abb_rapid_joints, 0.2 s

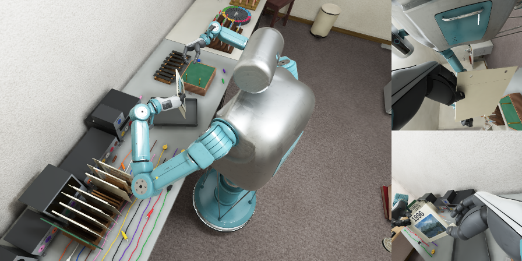R joints 64 43 -46 83 121 -70 22, 496 -121 320, -57 74 -37, 82 55 -17, 23, tips 15 28 125, 24 65 125, 6 66 125. L joints 32 50 -23 122 126 -63 -113, 375 95 317, 42 -79 -44, 75 58 -33, 0, tips 15 -39 124, 23 -54 125, 6 -55 125. Torso joints 328. Base. Camera -131 599 1110, 34 -44 -83, -74 -67 5
T_ROB_R: MoveAbsJ [63.6,42.6,-46.5,82.5,121.1,-70.4,21.8], vmax, fine, tool0;
T_ROB_R: g_MoveTo 22.5;
T_ROB_R: Set_thumb [15.2,28.0,124.5];
T_ROB_R: Set_index [23.9,65.3,125.2];
T_ROB_R: Set_middle [6.0,65.7,125.4];
T_ROB_L: MoveAbsJ [32.3,49.5,-22.6,121.9,126.0,-62.6,-112.9], vmax, fine, tool0;
T_ROB_L: g_MoveTo 0.3;
T_ROB_L: Set_thumb [15.0,-39.0,124.2];
T_ROB_L: Set_index [23.0,-54.0,124.9];
T_ROB_L: Set_middle [5.7,-54.5,125.3];
Set_torso [328.2];
Set_base [0.0,0.0,0.0];

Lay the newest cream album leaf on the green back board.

T_ROB_R: MoveAbsJ [63.5,42.6,-46.5,82.6,121.1,-70.4,21.8], vmax, fine, tool0;
T_ROB_R: g_MoveTo 22.4;
T_ROB_R: Set_thumb [15.2,29.0,124.0];
T_ROB_R: Set_index [23.9,65.0,125.5];
T_ROB_R: Set_middle [6.0,65.8,125.5];
T_ROB_L: MoveAbsJ [38.2,42.1,-28.9,117.5,123.5,-65.0,-114.1], vmax, fine, tool0;
T_ROB_L: g_MoveTo 0.0;
T_ROB_L: Set_thumb [16.9,-54.9,118.1];
T_ROB_L: Set_index [21.6,-46.4,121.9];
T_ROB_L: Set_middle [5.3,-45.0,120.4];
